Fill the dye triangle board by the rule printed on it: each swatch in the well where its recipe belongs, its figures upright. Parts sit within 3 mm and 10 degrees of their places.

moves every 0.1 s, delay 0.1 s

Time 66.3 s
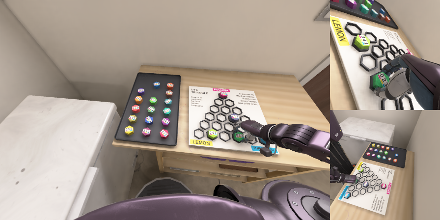C555 R580626303500600500460500592031t513517605i520561606m505561605r491536547l482535543e617545234

Rt500497500i500503500m500503500
Rt500496500i500505500m500505500
hold
Rt500499500
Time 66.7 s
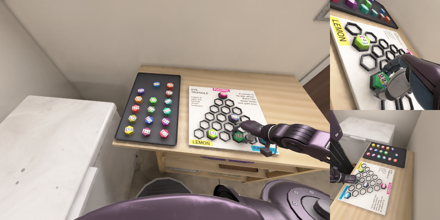C555 R580626303500600500460500592039t513513605i520565606m505564605r491536547l482535543e617545234

Ri500502499r500500501l500500501
R498499500r501497503l500499503
R498491500i500500499r500498505l500499502
R497482501r500499503l501498504
R489474505500498500500r500500502l500500503
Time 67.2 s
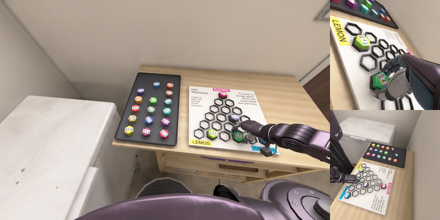C555 R580624303500600500460500592041t513513605i520566605m505566605r492534551l482534545e616544233

R478473510500495500500r500500502
R464479516500492500500l500500501
R453488521500490500500r500500502l500500501
R448496524500489500500r500500502
